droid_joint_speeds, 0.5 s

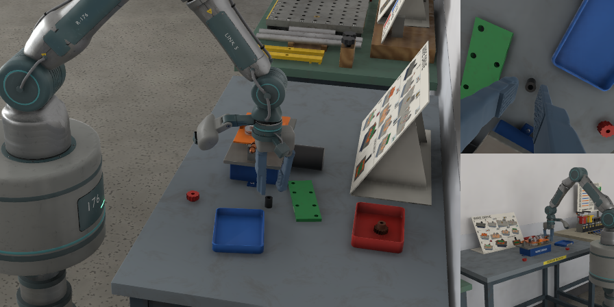R joints -6 38 105 0 37 -106, 568 61 53, 0 0 -100, -92 -39 0, 28. Torso joints 208. Base. Camera 867 -1450 941, -22 86 -46, 97 25 2

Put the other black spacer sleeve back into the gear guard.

[0.00, 0.10, 0.00, 0.00, -0.10, 0.00, 0.69, 0.000, 0.000, 0.000, 0.000]
